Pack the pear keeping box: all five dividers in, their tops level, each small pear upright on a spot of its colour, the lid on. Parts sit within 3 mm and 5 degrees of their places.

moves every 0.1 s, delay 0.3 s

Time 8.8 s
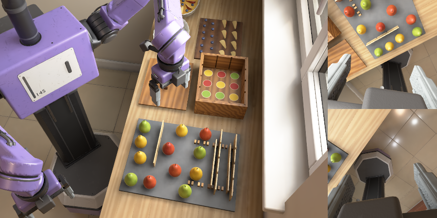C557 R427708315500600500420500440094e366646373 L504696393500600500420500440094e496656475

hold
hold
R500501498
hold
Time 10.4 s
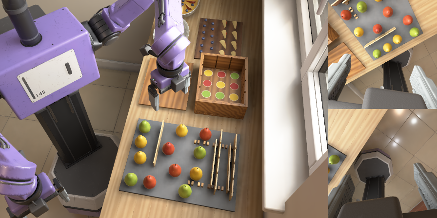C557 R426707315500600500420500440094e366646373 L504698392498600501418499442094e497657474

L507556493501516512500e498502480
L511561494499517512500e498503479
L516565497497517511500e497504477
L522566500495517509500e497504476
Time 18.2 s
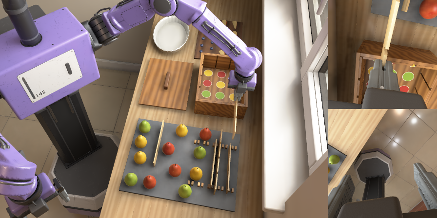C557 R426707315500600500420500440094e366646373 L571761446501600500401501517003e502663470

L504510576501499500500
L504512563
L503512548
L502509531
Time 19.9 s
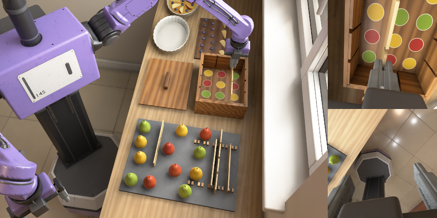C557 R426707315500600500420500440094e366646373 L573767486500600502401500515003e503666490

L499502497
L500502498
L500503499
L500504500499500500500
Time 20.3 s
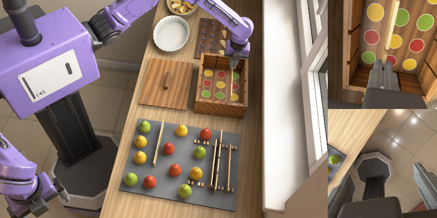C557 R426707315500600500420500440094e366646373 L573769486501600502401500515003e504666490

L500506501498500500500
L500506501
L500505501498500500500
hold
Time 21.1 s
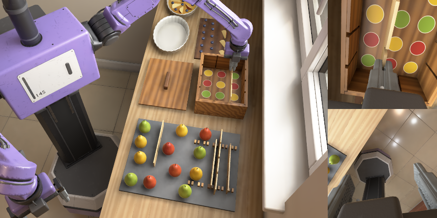C557 R426707315500600500420500440094e366646373 L573772486500600500401500515003e505668491

L500543501
L500548501
L500542500
L499531500
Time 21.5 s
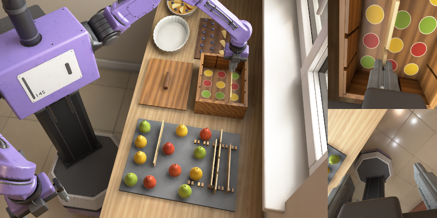C557 R426707315500600500420500440094e366646373 L573775486500600500401500515003e506670491

L500517500
hold
hold
hold
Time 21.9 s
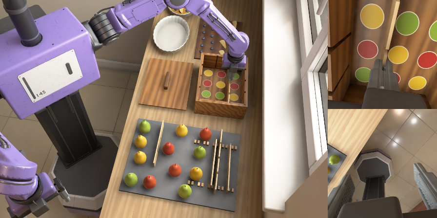C557 R426707315500600500420500440094e366646373 L573790487500600500401500515003e511679491

hold
L499501500500500501526
hold
hold
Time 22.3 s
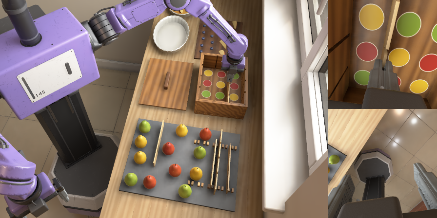C557 R426707315500600500420500440094e366646373 L573791487501600500401501515003e511679491

hold
L500497500
L500486500
L500473499
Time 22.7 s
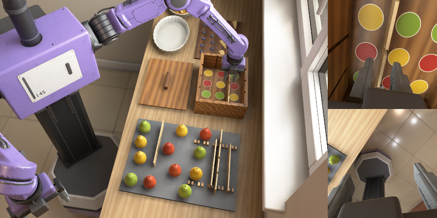C557 R426707315500600500420500440094e366646373 L573791487500600500401500515029e511680491

L499457497
L497449491
L493454472
L488467450500501500500
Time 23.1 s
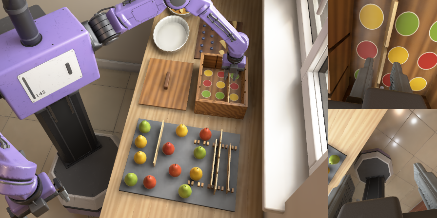C557 R426707315500600500420500440094e366646373 L573786486500600500401500515029e509675491

L484483431
L483494422
L482500418500501500500
L481502417
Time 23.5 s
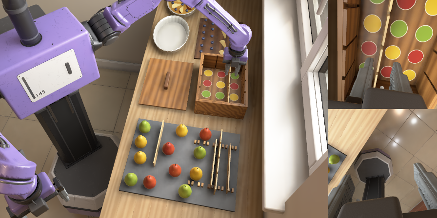C557 R426707315500600500420500440094e366646373 L571773479500600500401501515029e505667488

L480504418499502500500
L480506418
L481511421
L483516427500501501500
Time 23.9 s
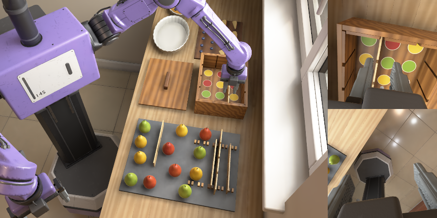C557 R426707315500600500420500440094e366646373 L565772449501600501401501517029e503664470

L486518441
L490517458
L494512476
hold
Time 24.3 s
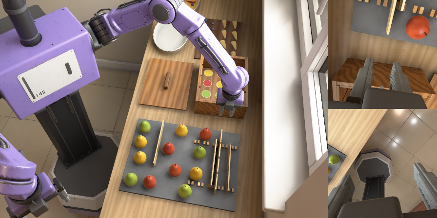C557 R426707314500600500420500440094e366646373 L559775423500600501402500518029e502669455

hold
hold
hold
hold
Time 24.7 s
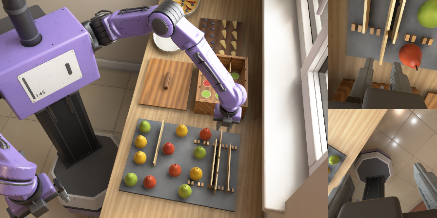C557 R426707315500600500420500440094e366646373 L557779415500600501402500518029e502672451

L501509501499501500487
L501519502
L501526502e505515493
L501526501500500499500e504515491
L500525500
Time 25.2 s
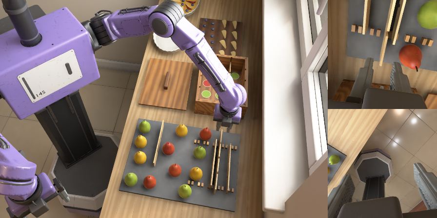C557 R426707314500600500420500440094e366646373 L557781415500600500402500519016e503674451

L499522500
L499515499
hold
L500502500
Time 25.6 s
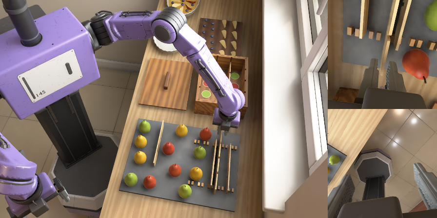C557 R426707315500600500420500440094e366646373 L558789415500600500402500519016e505679448

hold
hold
L500500500500500500484
hold
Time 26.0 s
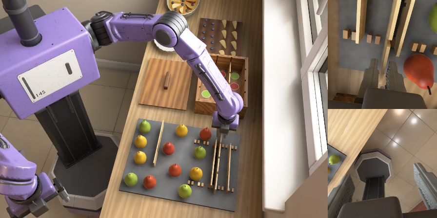C557 R426707315500600500420500440094e366646373 L557792415501600500402501519016e505680448

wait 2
L500496500
L500490500
L500478500
L500464500
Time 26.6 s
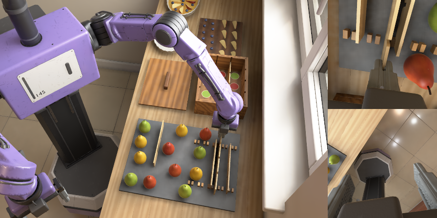C557 R426707315500600500420500440094e366646373 L557792415501600500402501519003e505680448

L500450500
L499438501
L500438509
L500446524
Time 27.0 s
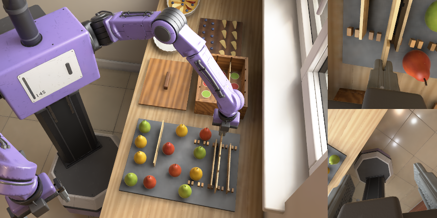C557 R426707315500600500420500440094e366646373 L558786415501600500402501519003e504676449

L502462545
L502479564500499501500
L503492577
L503499583
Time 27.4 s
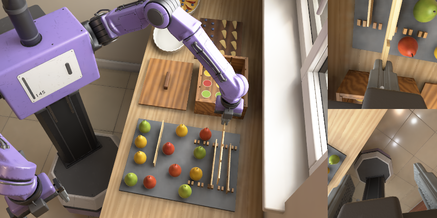C557 R426707314500600500420500440094e366646373 L558765419501600499402501519003e498662458

L503501585501499501500
L502502585501499500500
L502502584501499500500e494494539
L502503585501499500500e494495526
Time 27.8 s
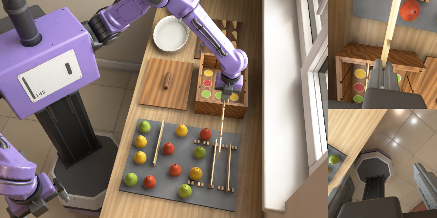C557 R426707315500600500420500440094e366646373 L559762444500600499402501518003e497656474

L502503585e496497513
L503504585500498500500e500500504
L503506581e505505501
L503509574e509509501
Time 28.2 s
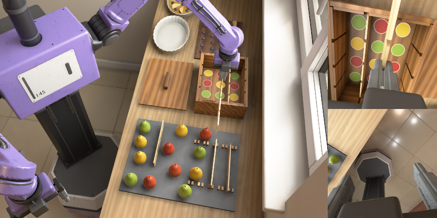C557 R426707315500600500420500440094e366646373 L559762472500600499401500517003e495655485

L502511561e511512504
L501511546e511512503
L501509530e508509501
L500505516501500500500e505506499
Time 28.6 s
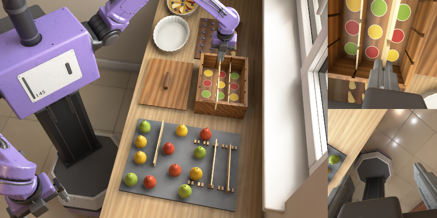C557 R426707315500600500420500440094e366646373 L560765498500600499401500516003e497657486

L500502506e502502499
hold
hold
hold
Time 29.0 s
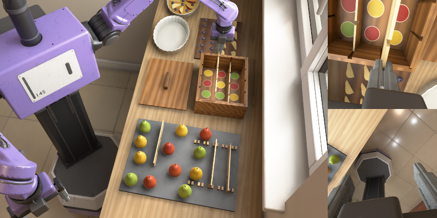C557 R426707315500600500420500440094e366646373 L560768508500600499401500516003e499659487

L500500500501500500500
L500500500502500500500
L500501500
L500502500
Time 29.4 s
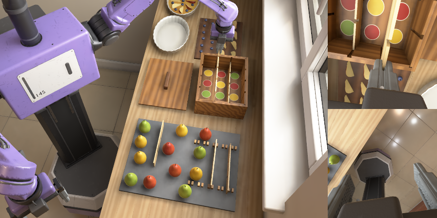C557 R426707315500600500420500440094e366646373 L560768508500600500401500515003e499659486

L500504500
L500504500
L499504498
L499503497
